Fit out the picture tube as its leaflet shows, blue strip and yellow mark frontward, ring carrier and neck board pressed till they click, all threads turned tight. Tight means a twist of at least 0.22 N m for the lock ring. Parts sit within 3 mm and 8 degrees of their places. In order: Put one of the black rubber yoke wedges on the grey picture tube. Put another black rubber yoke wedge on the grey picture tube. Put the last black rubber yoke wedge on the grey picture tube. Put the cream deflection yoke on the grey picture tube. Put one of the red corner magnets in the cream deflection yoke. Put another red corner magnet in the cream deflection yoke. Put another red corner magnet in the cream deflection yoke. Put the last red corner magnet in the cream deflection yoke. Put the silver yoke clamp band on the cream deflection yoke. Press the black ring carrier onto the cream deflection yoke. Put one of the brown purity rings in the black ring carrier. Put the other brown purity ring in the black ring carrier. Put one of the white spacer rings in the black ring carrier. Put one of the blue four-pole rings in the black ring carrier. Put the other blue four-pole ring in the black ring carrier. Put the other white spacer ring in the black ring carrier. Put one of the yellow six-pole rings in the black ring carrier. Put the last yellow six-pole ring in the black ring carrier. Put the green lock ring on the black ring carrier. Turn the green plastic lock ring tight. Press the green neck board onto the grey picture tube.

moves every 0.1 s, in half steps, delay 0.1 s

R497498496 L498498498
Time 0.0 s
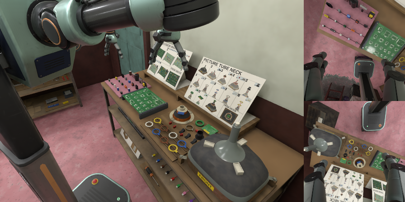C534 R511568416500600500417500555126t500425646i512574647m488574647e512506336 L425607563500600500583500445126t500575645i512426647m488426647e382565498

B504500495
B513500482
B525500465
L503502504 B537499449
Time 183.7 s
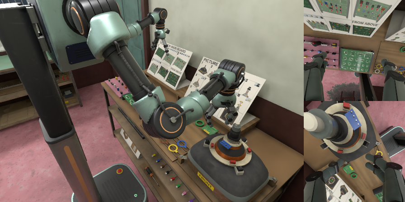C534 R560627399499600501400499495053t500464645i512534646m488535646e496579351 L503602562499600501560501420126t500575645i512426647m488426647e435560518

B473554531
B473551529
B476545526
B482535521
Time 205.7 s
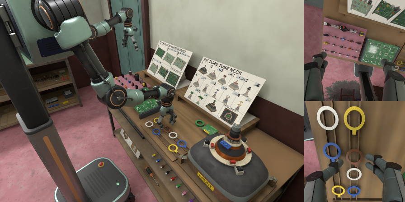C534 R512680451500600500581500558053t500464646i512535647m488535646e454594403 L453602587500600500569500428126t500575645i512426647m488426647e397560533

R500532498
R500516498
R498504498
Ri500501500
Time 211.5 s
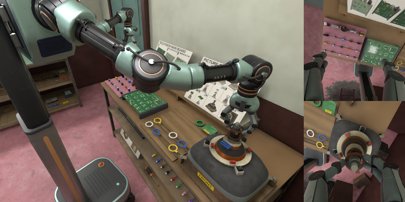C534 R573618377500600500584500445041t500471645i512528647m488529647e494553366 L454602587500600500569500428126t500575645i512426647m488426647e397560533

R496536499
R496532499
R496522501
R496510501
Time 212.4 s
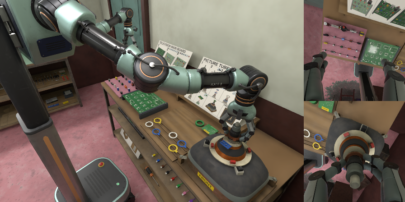C534 R573626377500600500584500445041t500471645i512528646m488529647e494556370 L453602587500600500569500428126t500575645i512426647m488426647e397560533

hold
hold
Rt500516496i500486496m500485496
Rt500507499i500494499m500494499
Rt500499500i500501500m500501500
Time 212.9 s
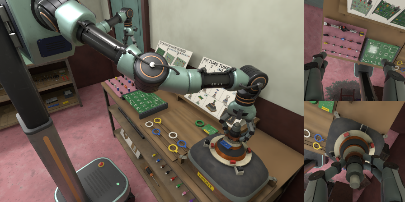C534 R573626377500600500584500445041t500471645i512528646m488529647e494556370 L453602587500600500569500428126t500575645i512426647m488426647e397560533

Rt500499500i500502500m500502500
Rt500498500i500503500m500503500
Rt500497500i500504500m500504500
Rt500497500i500504500
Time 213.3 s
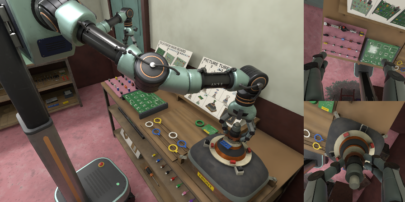C534 R573626377500600500584500445046t500468646i512530647m488531647e494556370 L454602587500600500569500428126t500575645i512426647m488426647e397560533

hold
Ri500502500
Rt500499500
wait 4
R494496499
R492496499
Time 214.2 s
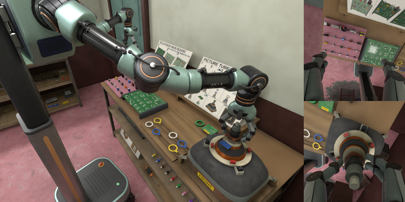C534 R573626377500600500584500445052t500465645i512534647m488534647e494556370 L454602587500600500569500428126t500575645i512426647m488426647e397560533

hold
hold
hold
R496472501
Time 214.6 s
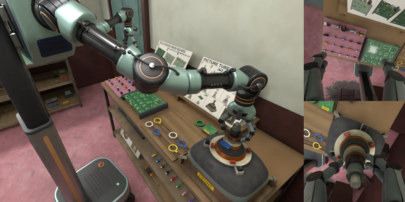C534 R573626376500600500584500445052t500465645i512534647m488534647e494556369 L454602587500600500569500428126t500575645i512426647m488426647e397560533

R494448501t500499500i500501500m500501500
R494424499500492500500
R488416504500482500500
R477422520502462500500
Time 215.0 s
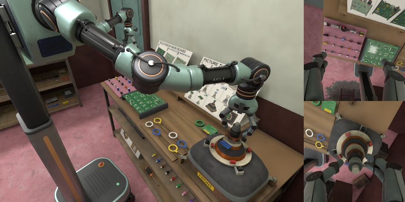C534 R572615377500600499586499449053t500464645i512535646m488535647e493551363 L454602587500600500569500428126t500575645i512426647m488426647e397560533

R460444539502446500500
R440472558500432500500
R424498573500422500500
R419522578500416502500
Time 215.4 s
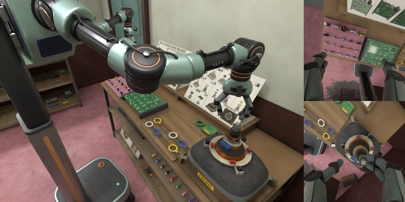C534 R566606384501600500598499480054t500464645i512535646m488535647e490546355 L454602587500600500569500428126t500575645i512426647m488426647e397560533

R421538577500414502500
R425548575502414502500
R428552570502416500500
R428556570502416500500
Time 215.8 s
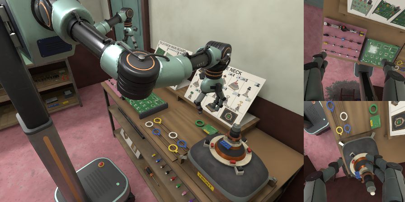C534 R548615402500600500588500548054t500464645i512535646m488535647e485553352 L454602587500600500569500428126t500575645i512426647m488426647e397560533

R430556568500416500500
R430558568500416500500
R432560568500416500500
R431562566500416500500
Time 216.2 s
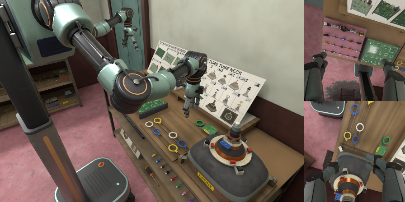C534 R535626415500600500550500586054t500464645i512535646m488535647e479566358 L454602587500600500569500428126t500575645i512426647m488426647e397560533

R429562566500414500500
R429562566500414500500
R429564566500414498500
R433562563500416498500
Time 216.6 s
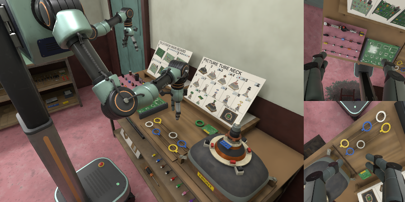C534 R519641431500600501483499599054t500464645i512535646m488535647e462587375 L454602587500600500569500428126t500575645i512426647m488426647e397560533

R433562563500416500500
R431564566500414500500
R433562563500416498500
R429564566500412498500
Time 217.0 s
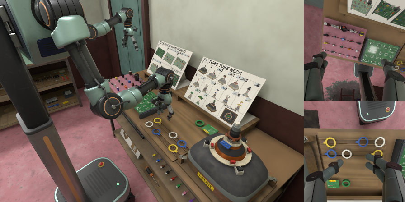C534 R508653442500600501435499576054t500464645i512535646m488535647e450594386 L453602587500600500569500428126t500575645i512426647m488426647e397560533

R433562563500416498500
R433564563500416500500
R434566559500418500500
R452556544500432498500
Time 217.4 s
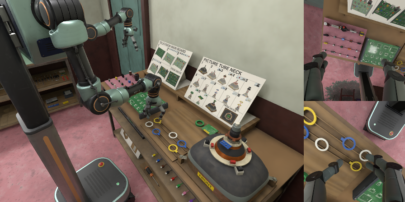C534 R491669458499600500401499517054t500464645i512535646m488535647e434598405 L453602587500600500569500428126t500575645i512426647m488426647e397560533

R468544529502450498500
R486522512502474500500
hold
hold
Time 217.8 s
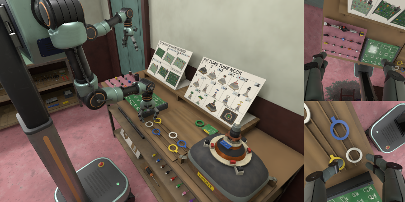C534 R486677464500600500401500487054t500464645i512535646m488535647e431597409 L453602587500600500569500428126t500575645i512426647m488426647e397560533

hold
hold
hold
R500500498
R502500498
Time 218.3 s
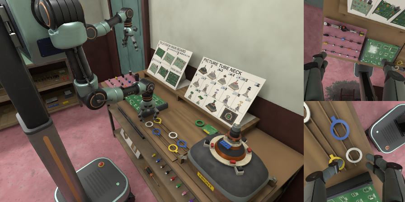C534 R486677463500600500401500487054t500464645i512535646m488535647e431597409 L453602587500600500569500428126t500575645i512426647m488426647e397560533

hold
hold
hold
R498520498
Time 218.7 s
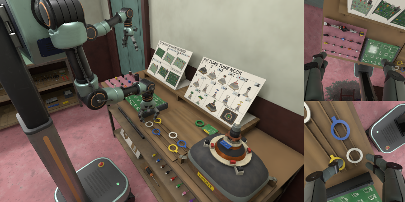C534 R486677463500600500401500487054t500464645i512535646m488535647e432597409 L453602587500600500569500428126t500575645i512426647m488426647e397560533

R495540497
R497544496
R500532498
R500516498
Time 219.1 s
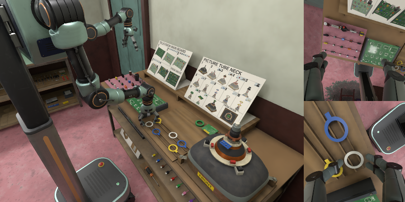C534 R486685463500600500401500487054t500464645i512535646m488535647e434597410 L453602587500600500569500428126t500575645i512426647m488426647e397560533

R498504498
hold
Rt500504500i500496500m500496500
Rt500505500i500495500m500495500
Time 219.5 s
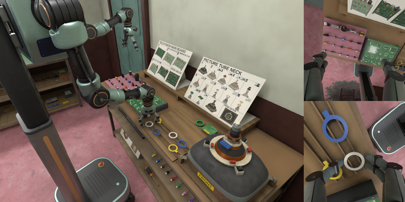C534 R486686463500600500401500487054t500464645i512535646m488535646e434597410 L453602587500600500569500428126t500575645i512426647m488426647e397560533

Rt500505500
Rt500505500i500495500m500495500
Rt500505500m500495500
Rt500505500i500495500m500495500
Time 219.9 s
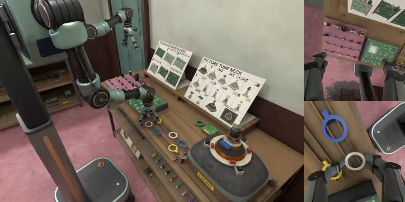C534 R486686463500600500401500487045t500469646i512532646m488531647e434597410 L453602587500600500569500428126t500575645i512426647m488426647e397560533

Rt500500499i500499500m500499500
Rt500507498i500495499m500494499
Rt500515496i500489498m500489498
Rt500521494i500485497m500484496
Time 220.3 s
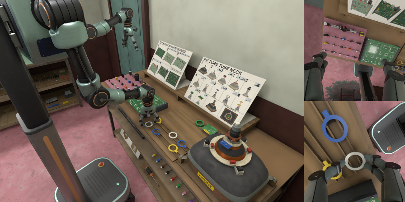C534 R486686463500600500401500487043t500471645i512531646m488530647e434597410 L453602587500600500569500428126t500575645i512426647m488426647e397560533

Rt500519494i500484497
Rt500519494i500483496m500483496
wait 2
R500484498
R500470498
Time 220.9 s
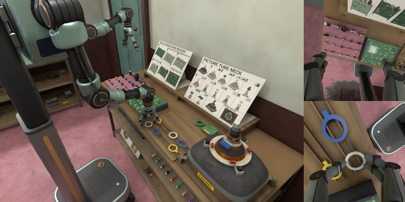C534 R486686463499600500401500487041t500473645i512531646m488529646e434597410 L453602587500600500569500428126t500575645i512426647m488426647e397560533

R501458496
R507454491500502500500
R520450475500508500500
R538446460500516500500
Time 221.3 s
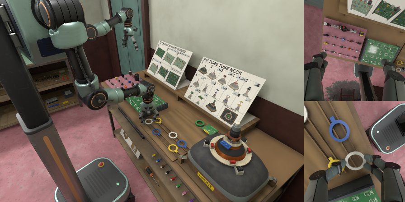C534 R486678462500600501401500487041t500472645i512531646m488529646e432597408 L453602587500600500569500428126t500575645i512426647m488426647e397560533

R554438445500520500500
R561434438500522500500
R563434435500522500500
R561434438500520500500
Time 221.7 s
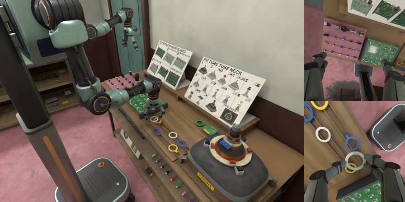C534 R497666452500600501400500501041t500472645i512531646m488529646e439597397 L453602587500600500569500428126t500575645i512426647m488426647e397560533

R561432438500520502500
R561432438500522502500
R563430435500522500500
R561432438500522500500
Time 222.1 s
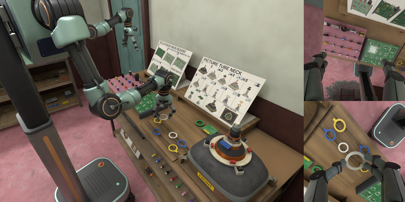C534 R510652439500600501401500516041t500472645i512531646m488529646e453592382 L453602587500600500569500428126t500575645i512426647m488426647e397560533

R561432436498522500500
R563432437500522500500
R561434438500522500500
R561434436500522500500
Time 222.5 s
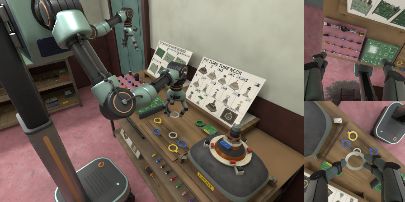C534 R524638426500600500405500532041t500472645i512531646m488529646e468581368 L454602587500600500569500428126t500575645i512426647m488426647e397560533

R562434433500522500500
R562436433500522500500
R561438436500522500500
R563438435500522500500
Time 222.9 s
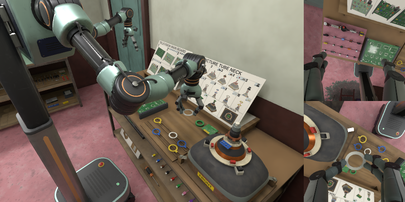C534 R537625412500600500412500547041t500472645i512531646m488529646e480563356 L454602587500600500569500428126t500575645i512426647m488426647e397560533

R564438433500522500500
R564444431500522500500
R566450429500520500500
R569454426500520498500
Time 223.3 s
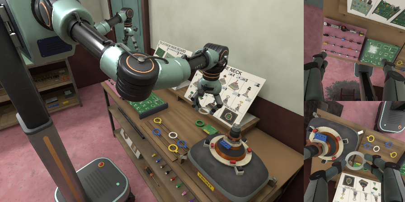C534 R551613398500600501420499560041t500472645i512531646m488529646e487548351 L454602587500600500569500428126t500575645i512426647m488426647e397560533

R571466426500522498500
R571478424500522498500
R559502438500518500500
R543520453498514498500
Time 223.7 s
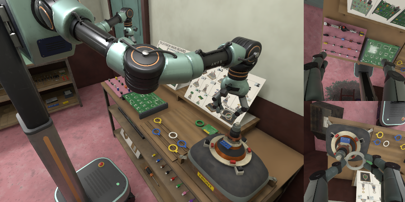C534 R567605383500600502431499572041t500472645i512531646m488529646e491547356 L454602587500600500569500428126t500575645i512426647m488426647e397560533

R520534475498508498500
R505534491498504498500
R498522498
hold
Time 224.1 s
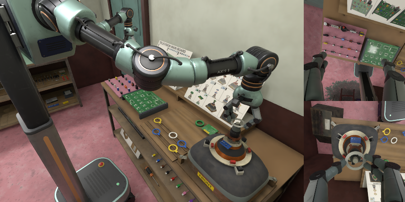C534 R574612376500600501436499577041t500472645i512531646m488529646e494551365 L454602587500600500569500428126t500575645i512426647m488426647e397560533

hold
hold
hold
R494496501
R492494503
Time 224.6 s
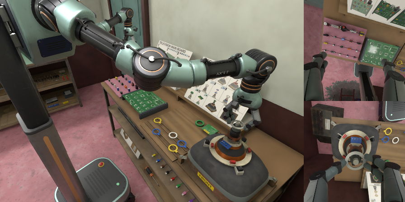C534 R574613376500600501436499577041t500472645i512531646m488529646e494551365 L454602587500600500569500428126t500575645i512426647m488426647e397560533

hold
hold
hold
R497514496
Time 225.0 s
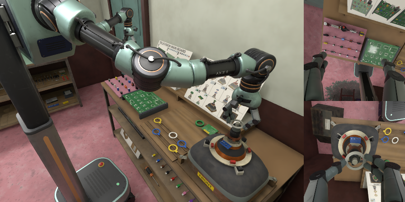C534 R573612376500600501436499577041t500472645i512531646m488529646e494551364 L454602587500600500569500428126t500575645i512426647m488426647e397560533

R497530496
R498534498
R498528500
R496530501
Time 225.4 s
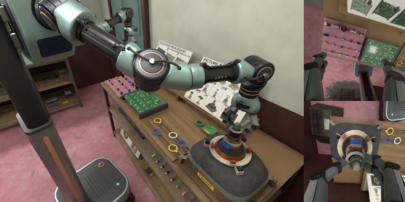C534 R574618376500600501436499577041t500472645i512531646m488529646e494553366 L454602587500600500569500428126t500575645i512426647m488426647e397560533

R496534501
R496532499
R496520499
R496508501
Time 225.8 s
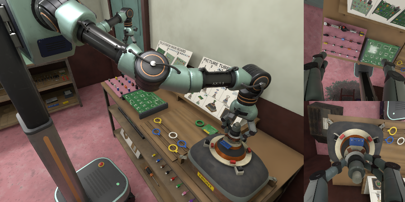C534 R574625376500600501436499577041t500472645i512531646m488529646e495555370 L454602587500600500569500428126t500575645i512426647m488426647e397560533

hold
R496500499
hold
Rt500514496i500487497m500488497
Rt500505499i500496499m500496499
Rt500499500i500501500m500501500
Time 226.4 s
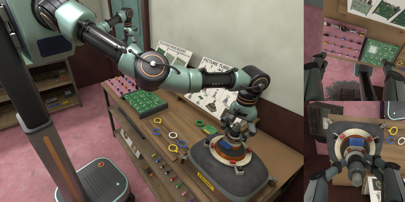C534 R574626376500600501436499577041t500472645i512531646m488529646e495556371 L453602587500600500569500428126t500575645i512426647m488426647e397560533

Rt500498500i500502500m500502500
Rt500497500i500503500m500503500
Rt500496500i500504500m500503500
Rm500503500
